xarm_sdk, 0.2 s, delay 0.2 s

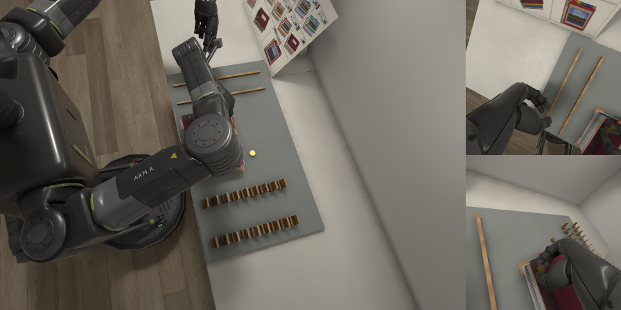R 488 4 882, 0 1 -100, 49 -87 -1, 11, tips 14 32 124, 24 57 125, 7 58 126, -10 42 56, -22 42 51. L 519 200 947, -44 -59 -67, -42 -53 74, 15, tips 15 -32 125, 24 -62 126, 6 -62 126, -10 -41 66, -21 -40 59. Base. Camera 292 -346 1592, 22 25 -94, 90 -42 9
right.set_servo_cartesian([487.7, 3.5, 881.5, -179.5, -0.5, 29.7])
right.set_gripper_position(95)
right.move_thumb(14.3, 31.6, 124.2)
right.move_index(23.7, 57.3, 125.0)
right.move_middle(6.8, 57.5, 125.8)
right.move_ring(-10.1, 42.5, 55.9)
right.move_little(-22.0, 41.8, 50.7)
left.set_servo_cartesian([519.4, 200.2, 947.4, 132.3, -0.8, -37.7])
left.set_gripper_position(132)
left.move_thumb(14.7, -32.0, 124.8)
left.move_index(23.9, -62.1, 125.6)
left.move_middle(6.4, -61.7, 125.8)
left.move_ring(-9.9, -40.6, 65.6)
left.move_little(-21.0, -39.5, 59.1)
base.move(0.0, 0.0, 0.0)

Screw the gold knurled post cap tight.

right.set_servo_cartesian([486.8, 4.1, 881.8, -179.7, 0.0, 32.2])
right.set_gripper_position(116)
right.move_thumb(14.4, 30.7, 124.1)
right.move_index(23.8, 58.7, 125.2)
right.move_middle(6.7, 58.6, 125.8)
right.move_ring(-10.6, 42.0, 56.5)
right.move_little(-21.2, 41.0, 51.4)
left.set_servo_cartesian([519.4, 200.5, 947.3, 132.4, -0.8, -37.7])
left.set_gripper_position(128)
left.move_thumb(14.7, -32.1, 124.8)
left.move_index(23.8, -61.4, 126.0)
left.move_middle(6.4, -61.5, 125.6)
left.move_ring(-9.9, -40.6, 65.1)
left.move_little(-21.5, -39.5, 58.5)
